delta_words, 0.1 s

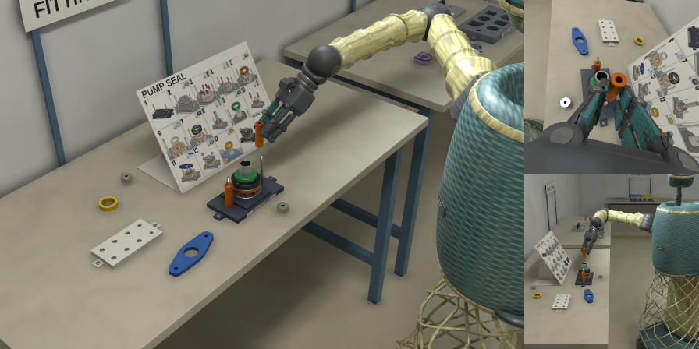R 12 931 1494, -64 70 -31, -44 1 90, 21. Base. Camera 1112, 0 58 81, 100 0 0

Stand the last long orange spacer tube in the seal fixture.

R right 4 down 15 away 2 ccw 1 close 10 B500500500
